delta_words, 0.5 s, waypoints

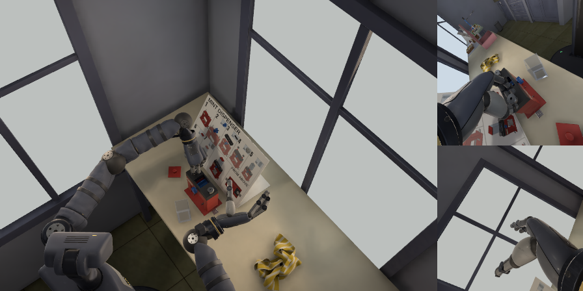R 88 1134 567, 31 -23 92, 95 1 -32, 96, tips 15 -12 123, 21 106 124, 4 106 125, -13 107 122, -28 104 102. L -108 1513 852, 1 100 -1, -43 1 90, 20, tips 15 -28 124, 24 -64 125, 6 -63 125, -10 -42 56, -22 -41 51. Base. Camera 1686, 0 84 54, 100 0 0

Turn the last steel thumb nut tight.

R left 3 up 1 tipaway 0 L left 3 ccw 53 tipleft 1 open 8t500503499i500495500m500494500r500501502l500500500 B500500500
